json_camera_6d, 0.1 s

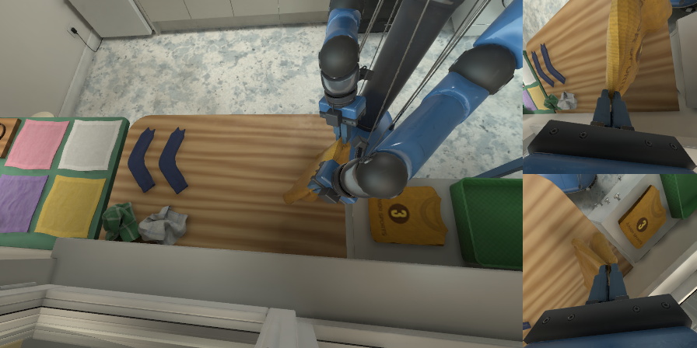R 220 -101 629, 30 58 76, 73 37 -58, 8. L 138 29 596, -25 12 96, 79 59 14, 8. Base. Camera 1028, -12 -32 -94
{"right": {"position": [0.220, -0.101, 0.629], "rotation": [0.616, -0.726, 0.307, 0.727, 0.373, -0.577], "gripper": 0.008}, "left": {"position": [0.138, 0.029, 0.596], "rotation": [0.554, -0.795, 0.246, 0.793, 0.594, 0.136], "gripper": 0.008}, "base": [0.000, 0.000, 0.000]}

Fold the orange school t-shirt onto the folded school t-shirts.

{"right": {"position": [0.217, -0.103, 0.630], "rotation": [0.617, -0.725, 0.306, 0.725, 0.372, -0.580], "gripper": 0.007}, "left": {"position": [0.135, 0.027, 0.597], "rotation": [0.555, -0.794, 0.247, 0.793, 0.595, 0.132], "gripper": 0.008}, "base": [0.000, 0.001, 0.000]}
